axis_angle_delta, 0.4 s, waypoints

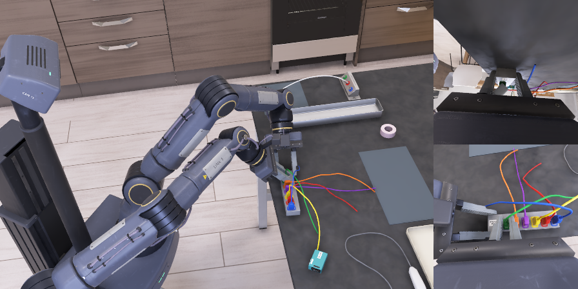R 395 452 42, 57 34 -75, 52 -85 1, 12. L 382 486 20, 39 -64 -66, 86 51 0, 40. Camera 790 -529 1204, -39 61 -69, 88 48 -7

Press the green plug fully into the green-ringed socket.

right position: 0.0 -0.1 -0.2; gripper: 0.1
left position: 0.0 0.0 0.0; rotation: -0.99 -0.10 0.13 0.4; gripper: 3.0
